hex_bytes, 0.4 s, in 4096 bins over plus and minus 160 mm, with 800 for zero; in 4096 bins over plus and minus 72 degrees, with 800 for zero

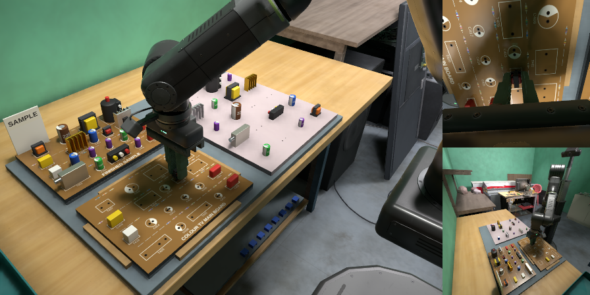R -83 475 551, 1 100 0, -76 1 65, 16. Camera 1291, 1 60 80, 100 -1 0

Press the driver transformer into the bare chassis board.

7EE8018617F47FC80DFFF
